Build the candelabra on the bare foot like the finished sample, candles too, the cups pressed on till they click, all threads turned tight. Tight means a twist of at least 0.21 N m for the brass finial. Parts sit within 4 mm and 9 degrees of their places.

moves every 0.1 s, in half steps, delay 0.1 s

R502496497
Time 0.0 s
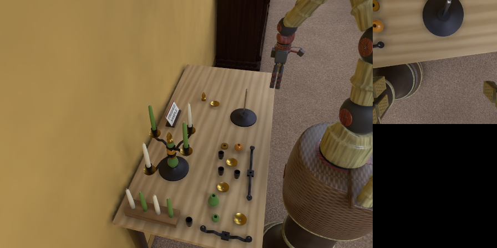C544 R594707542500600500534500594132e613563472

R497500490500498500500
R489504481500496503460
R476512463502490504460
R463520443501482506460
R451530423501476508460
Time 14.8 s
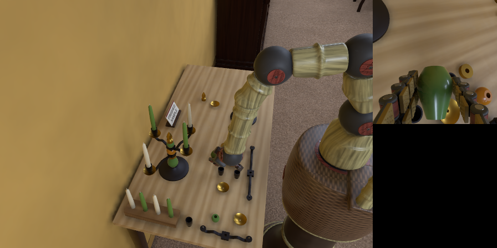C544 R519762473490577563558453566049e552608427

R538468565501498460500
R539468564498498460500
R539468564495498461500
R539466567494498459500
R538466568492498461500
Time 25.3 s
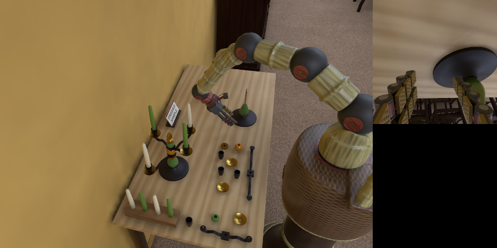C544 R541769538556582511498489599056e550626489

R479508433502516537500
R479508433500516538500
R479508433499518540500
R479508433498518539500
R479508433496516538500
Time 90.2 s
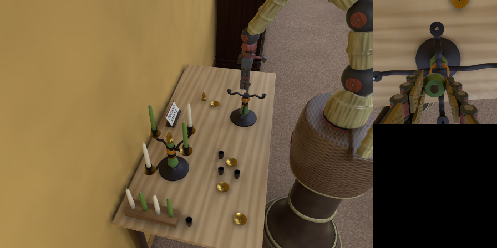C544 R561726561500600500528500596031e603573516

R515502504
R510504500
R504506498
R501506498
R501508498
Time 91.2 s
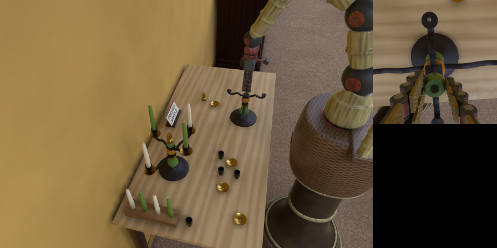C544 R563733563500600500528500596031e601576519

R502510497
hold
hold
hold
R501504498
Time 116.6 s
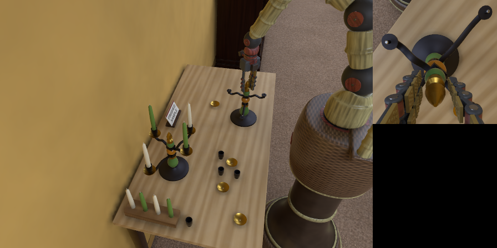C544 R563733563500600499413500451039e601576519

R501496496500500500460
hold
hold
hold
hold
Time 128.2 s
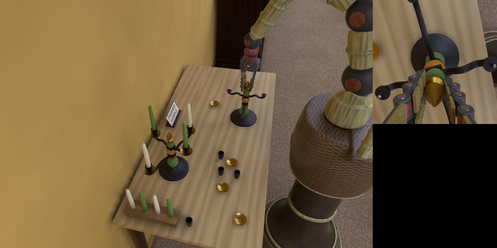C544 R563733562500600500577500437025e602577518

R503496500498610499500
R503496500498610499500
R503496500498610499500
R504496498500610500500
R504496498500612500500
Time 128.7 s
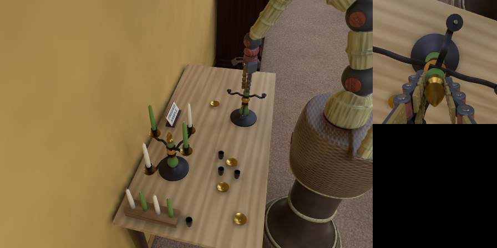C544 R563733562500600500490500400025e602577518

R504496498500604500514
R504496498498566499500
R504496498500526500500
hold
R502496497500500500500
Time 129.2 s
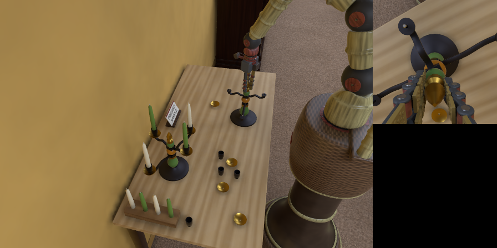C544 R563733563500600500436500423027e602577518

hold
hold
Re483494522
hold
hold
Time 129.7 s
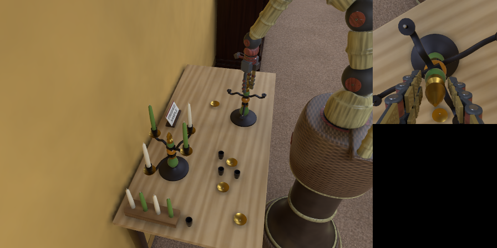C544 R563733563501600500436500423039e601577519

hold
hold
hold
R502498497500454500500
R501498498500410500500
R501496498500388500500
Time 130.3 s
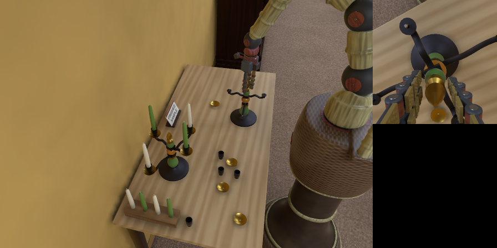C544 R563733563501600500453500412039e601577519

R501496498500386500500
R502496497500386500500
R502496497500386500500
R502496497500386500500
R501496496500386500500
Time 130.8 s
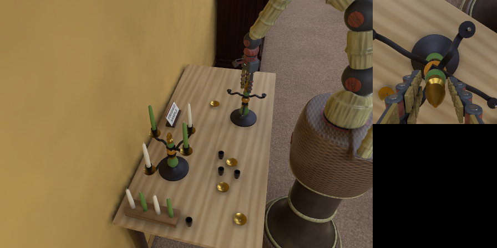C544 R563733563501600500559500419039e601577519

R501498496500388500500
R501496498500388500500
R501496498500386500500
R501496498500386500500
R502498497498386499500
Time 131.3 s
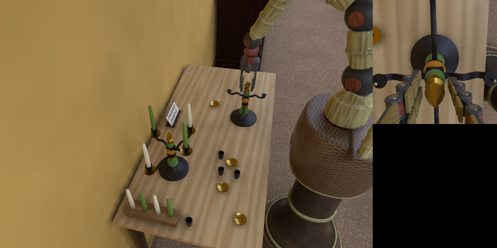C544 R563733563500600500600500507039e601577519

R502498497498386499500
R501496498500386500500
R501496498500388500500
R502496497500388500500
R501496496499386502500
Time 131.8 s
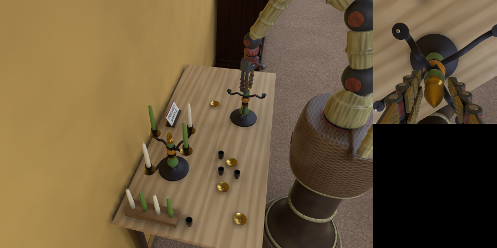C544 R563733563501600500556500583039e601577519

R500496497499386502500
R501496498500386500500
R501498498502386501500
R501498496502386501500
R501496496500386500500
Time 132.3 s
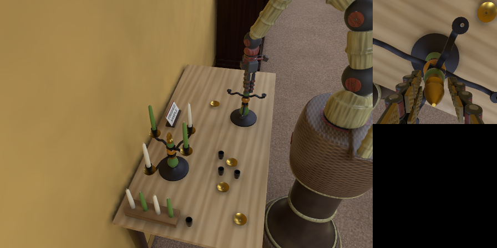C544 R563733563500600500458500591039e602577519

R502496497500386500500
R501496498500386500500
R501496498500388500500
R500496497500388500500
R500496497500394500500
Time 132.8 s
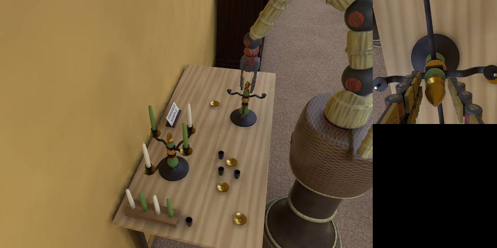C544 R563733563501600499400501503039e601577519

R502496497500430500500
hold
hold
R501498498500500500460
hold
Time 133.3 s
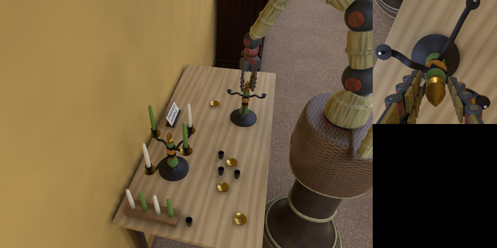C544 R563733563501600499404501472039e601577519

Re488492516
hold
Re491494511
R502496497
hold
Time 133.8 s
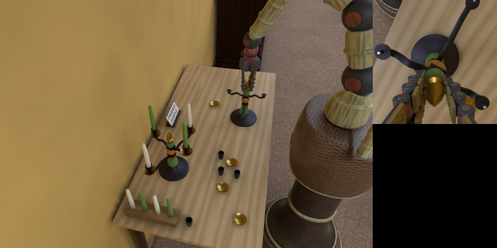C544 R563733563501600499404500472026e601576520

hold
hold
hold
R502496497500544500500
R502496497502588501500
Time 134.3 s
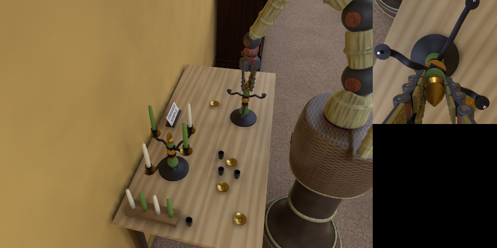C544 R563733563500600499400500492025e601576520

R502496497500610500500
R502496497500612500500
R502496497500612500500
R502496497500610500500
R502496497500610500500
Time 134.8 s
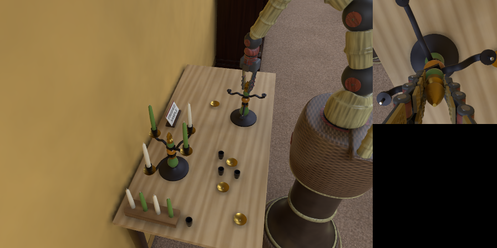C544 R563733563500600500431500572025e601576520

R502496497500610500500
R502496497500612500500
R501496498500612500500
R501496498498610499500
R501496498500610500500
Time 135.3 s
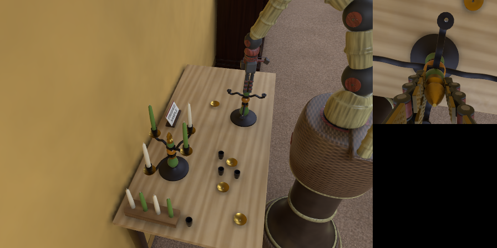C544 R563733563500600500532500595025e601576520

R501496498500612500500
R501496498500612500500
R501496498500610500500
R501496498500610500500
R501496498500612500500
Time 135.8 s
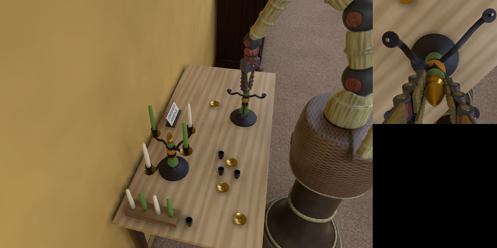C544 R563733562500600500597500526025e601576519

R501496498500612500500
R501496498500612500500
R501496498500612500500
R503496500500612500500
R503496500501612498500
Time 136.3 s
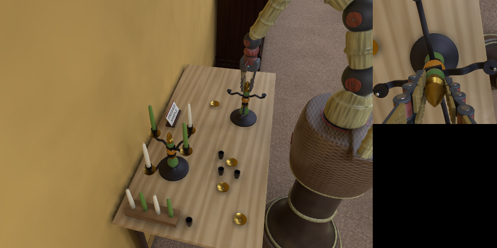C544 R563733562501600499581499441026e601576520

R503496500503612500500
R503498500503614500500
R503498500500614500500
R501498498500614500500
R503498500503614500500
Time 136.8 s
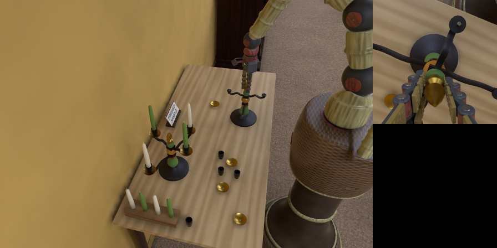C544 R563734562500600499486499401026e601577520

R503498500503608500500
R504496498498570499500
R501496498500530500500
hold
hold
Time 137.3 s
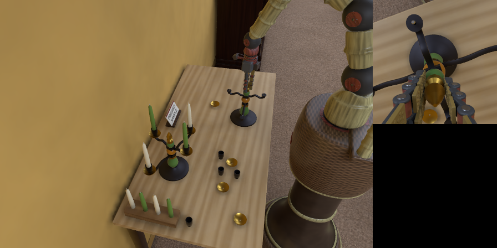C544 R563734562500600498448499414026e601577520

R503496500503510500500
R503496500503516500500
R503496500503514500500
hold
hold
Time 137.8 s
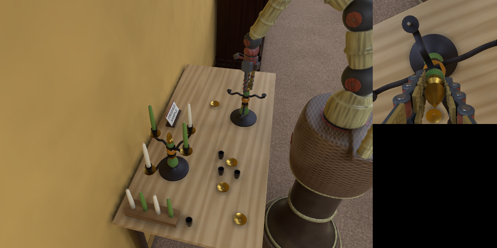C544 R563734562500600499442499418026e601577520

R504496498501502498515
hold
hold
hold
hold
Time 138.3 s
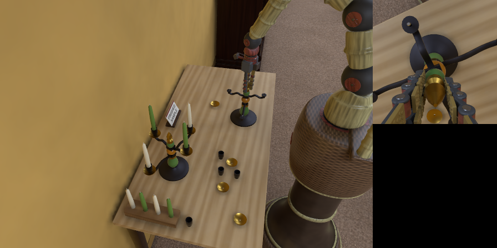C544 R564733563500600499442499419037e601577520

R500498497
R498496496
R500484497
R501466498
R501436498
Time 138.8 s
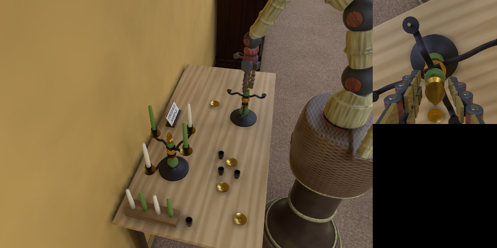C544 R563731563500600499442500419041e602575518

R502414497500496500531
R497414500500488500500
R493430502500480500500
R485458509500470500500
R482480514500462500500
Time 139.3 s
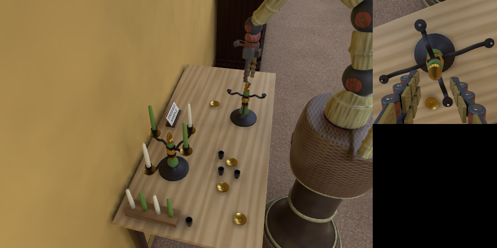C544 R562713564500600500453500412053e608566511

R482496514498456499500
R480496515500454500500
R482496514500454500500
R484498510500454500500
R483498512502454501500
